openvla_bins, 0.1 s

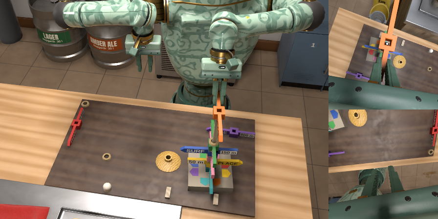R -65 -141 1225, 1 67 74, -100 -3 4, 24. L 160 -29 1073, -2 92 39, -100 -4 4, 9. Base. Camera 1890, -1 -68 -74

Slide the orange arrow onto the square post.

128 128 128 128 128 128 55 128 131 131 128 128 128 0 128 128 128
